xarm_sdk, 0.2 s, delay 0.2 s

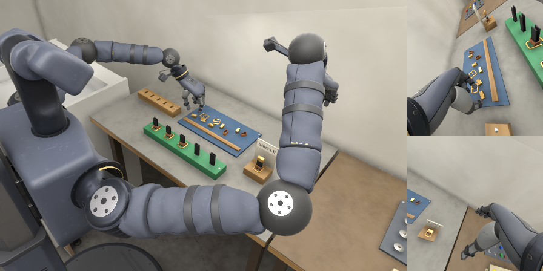R 579 -321 333, 0 0 -100, 100 0 0, 96, tips 15 -12 123, 21 106 124, 4 106 125, -13 107 122, -28 104 102. L 609 147 52, 0 0 -100, -43 90 0, 17, tips 15 -25 124, 15 -69 125, 6 -44 74, -10 -40 66, -21 -39 60. Base. Camera -74 -611 802, 53 54 -66, 73 -68 3
right.set_servo_cartesian([579.1, -320.5, 333.1, -180.0, 0.0, 90.0])
right.set_gripper_position(850)
right.move_thumb(14.9, -12.0, 123.1)
right.move_index(21.1, 105.7, 124.2)
right.move_middle(3.9, 106.3, 125.3)
right.move_ring(-12.5, 106.7, 121.6)
right.move_little(-28.2, 104.4, 102.2)
left.set_servo_cartesian([608.7, 147.2, 51.9, -179.9, 0.1, -154.4])
left.set_gripper_position(146)
left.move_thumb(15.1, -24.8, 123.9)
left.move_index(15.3, -68.9, 125.0)
left.move_middle(6.4, -43.7, 74.0)
left.move_ring(-9.7, -40.2, 65.7)
left.move_little(-21.4, -38.8, 59.7)
base.move(0.0, 0.0, 0.0)

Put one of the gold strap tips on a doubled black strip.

right.set_servo_cartesian([579.2, -320.6, 333.1, -180.0, 0.0, 90.0])
left.set_servo_cartesian([609.2, 146.2, 24.9, -180.2, 0.3, -154.4])
left.move_thumb(15.3, -25.0, 123.9)
left.move_index(15.2, -68.0, 124.9)
left.move_middle(6.3, -43.8, 74.2)
left.move_ring(-9.7, -40.2, 65.6)
left.move_little(-20.9, -38.8, 59.0)
